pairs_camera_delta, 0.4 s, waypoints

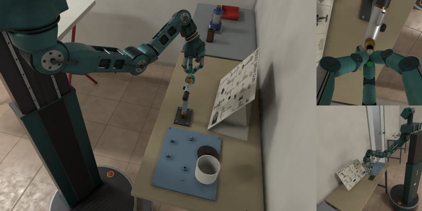R 152 -164 1138, -2 71 70, -90 -33 30, 5, tips 0 -10 153, 10 6 152, -9 5 152. Base. Camera 1735, 2 -71 -70

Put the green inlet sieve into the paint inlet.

position x=-1 y=+13 z=+13 grip=-5 thumb thumb_x=+0 thumb_y=+6 thumb_z=-3 index index_x=-7 index_y=-4 index_z=-4 middle middle_x=+8 middle_y=-5 middle_z=-5 | base forward=+0 left=+0 turn_left=+0.0
